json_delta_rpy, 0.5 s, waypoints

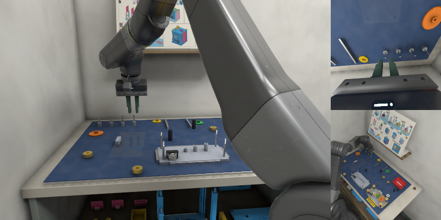R 557 465 875, 31 11 -94, -34 94 0, 17. Base. Camera -165 143 1074, 94 25 -25, 26 -97 0

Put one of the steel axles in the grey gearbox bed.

{"arm": {"position": {"x": -0.5, "y": -0.9, "z": -33.7}, "rotation": {"roll": 0.1, "pitch": -0.1, "yaw": 0.0}}}
